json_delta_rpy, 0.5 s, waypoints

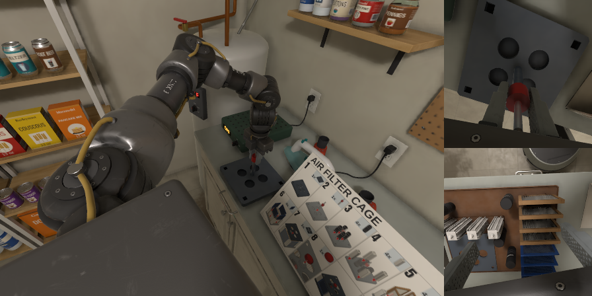R 341 -390 1238, 0 0 -100, 0 100 0, 110. L 532 445 1005, 0 0 -100, -4 -100 0, 26. Base. Head 54 43. Camera 99 67 1588, 43 59 -68, 81 -59 0

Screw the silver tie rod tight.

{"right": {"position": {"x": 0.0, "y": -0.2, "z": 0.1}}, "left": {"position": {"x": -0.1, "y": 0.1, "z": 0.9}, "rotation": {"roll": -0.1, "pitch": 0.0, "yaw": -64.7}, "grip": 0.13}, "base": {"forward": 0.0, "left": 0.0, "turn_left": 0.1}, "head": {"pan": -0.1, "tilt": 0.0}}
